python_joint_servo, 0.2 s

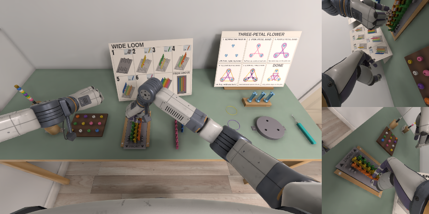R joints 43 2 -56 83 48 -82 -33, 485 100 48, 8 -20 -98, 0 98 -20, 0, tips 15 33 124, 17 52 122, 6 44 74, -10 40 66, -22 39 60. L joints 52 76 -78 121 12 -27 3, 546 300 143, 73 31 -61, -39 92 0, 14, tips 15 -26 124, 15 -67 126, 6 -43 74, -10 -41 66, -21 -39 59. Torso joints 710. Base. Head 0 53. Camera 123 -1 633, 61 0 -80, 0 -100 0
right.servo_j([0.751, 0.041, -0.976, 1.451, 0.832, -1.430, -0.581])
right.gripper.move(0.000)
right.move_thumb(0.015, 0.033, 0.124)
right.move_index(0.017, 0.052, 0.122)
right.move_middle(0.006, 0.044, 0.074)
right.move_ring(-0.010, 0.040, 0.066)
right.move_little(-0.022, 0.039, 0.060)
left.servo_j([0.916, 1.329, -1.370, 2.110, 0.203, -0.472, 0.052])
left.gripper.move(0.014)
left.move_thumb(0.015, -0.026, 0.124)
left.move_index(0.015, -0.067, 0.126)
left.move_middle(0.006, -0.043, 0.074)
left.move_ring(-0.010, -0.041, 0.066)
left.move_little(-0.021, -0.039, 0.059)
torso.move(0.710)
base.move(0.000, 0.000, 0.000)
head.move(0.000, 0.921)

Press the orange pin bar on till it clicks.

right.servo_j([0.754, 0.051, -0.972, 1.458, 0.842, -1.445, -0.581])
right.gripper.move(0.010)
right.move_thumb(0.015, 0.032, 0.124)
right.move_index(0.014, 0.073, 0.127)
right.move_little(-0.021, 0.039, 0.059)
left.servo_j([0.960, 1.297, -1.397, 2.108, 0.301, -0.493, -0.016])
left.gripper.move(0.008)
left.move_thumb(0.015, -0.030, 0.124)
left.move_index(0.015, -0.062, 0.125)
